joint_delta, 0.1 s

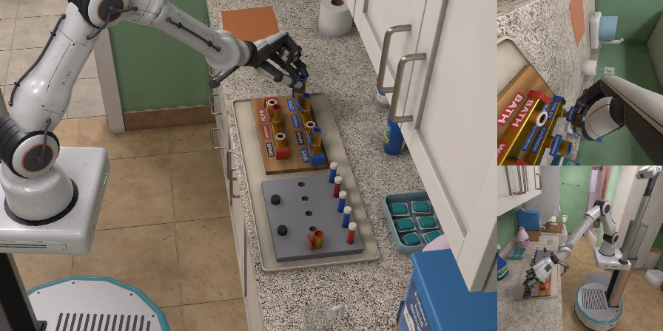R joints -41 34 103 16 -20 -68, 672 468 111, 79 -9 -61, 11 99 0, 17, tips 21 47 177, 33 85 178, 9 86 178, -15 61 79, -31 60 72. Torso joints 580. Camera 586 -1113 1352, -2 71 -71, 100 3 0

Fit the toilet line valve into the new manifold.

R501506502478494504485t502528490i498485495m499486494r500500500l501500500
